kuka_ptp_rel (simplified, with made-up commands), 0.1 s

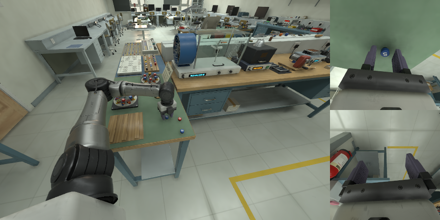R joints 10 112 3 107 115 -96 17, 363 -514 236, 0 0 -100, 0 100 0, 94. L joints -51 87 49 119 87 -89 -60, 360 492 23, 0 0 -100, 100 6 0, 41. Torso joints 223. Base. Head 69 45. Camera 189 76 512, 25 67 -70, 93 -36 0

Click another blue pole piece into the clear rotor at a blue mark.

L: PTP_REL {A1 -0.11, A2 0.00, A3 -0.26, A4 0.02, A5 -0.18, A6 0.33, A7 0.03}
